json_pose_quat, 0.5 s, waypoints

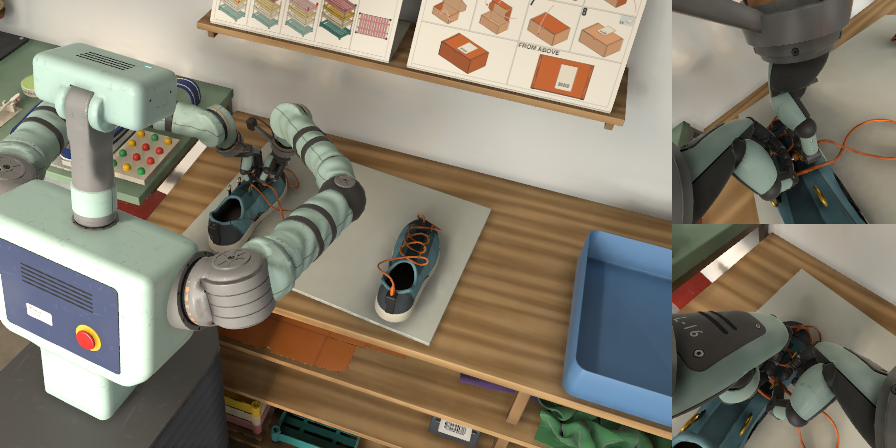R 576 0 85, -58 24 -78, 81 7 -59, 5, tips 15 27 91, 15 53 92, 5 37 62. L 578 23 86, -17 -26 -95, -98 -3 19, 0, tips 15 -32 91, 16 -43 92, 6 -38 53. Base. Camera -445 -619 1123, 66 28 -70, 43 -90 5
{"right": {"position": [0.576, 0.000, 0.085], "rotation": [0.309, -0.670, -0.663, 0.131], "gripper": 0.005, "thumb": [0.015, 0.027, 0.091], "index": [0.015, 0.053, 0.092], "middle": [0.005, 0.037, 0.062]}, "left": {"position": [0.578, 0.023, 0.086], "rotation": [0.156, 0.716, -0.680, 0.028], "gripper": 0.000, "thumb": [0.015, -0.032, 0.091], "index": [0.016, -0.043, 0.092], "middle": [0.006, -0.038, 0.053]}, "base": [0.000, 0.000, 0.000]}

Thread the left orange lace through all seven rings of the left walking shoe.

{"right": {"position": [0.578, -0.007, 0.088], "rotation": [0.352, -0.648, -0.670, 0.087], "index": [0.015, 0.052, 0.092]}, "left": {"position": [0.578, 0.033, 0.090], "rotation": [0.069, 0.715, -0.695, 0.017], "thumb": [0.016, -0.040, 0.087], "index": [0.018, -0.035, 0.087], "middle": [0.005, -0.038, 0.053]}}
